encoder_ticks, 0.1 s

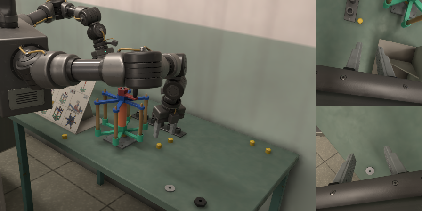R joints 117 62 -124 108 -67 17 -132, 467 -412 168, 1 22 -97, 100 -6 0, 58. L joints 105 36 -98 115 -62 8 -80, 511 130 227, 13 -39 -91, -95 -30 0, 29. Torso joints 715. Base. Camera -204 -1303 766, 53 75 -40, 83 -56 6
3375,2759,640,3275,1281,2245,552,58,3238,2460,936,3354,1344,2134,1134,29,715,0,0,2048

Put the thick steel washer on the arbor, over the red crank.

3348,2832,625,3257,1292,2193,564,58,3238,2460,936,3354,1344,2134,1135,29,715,0,0,2048
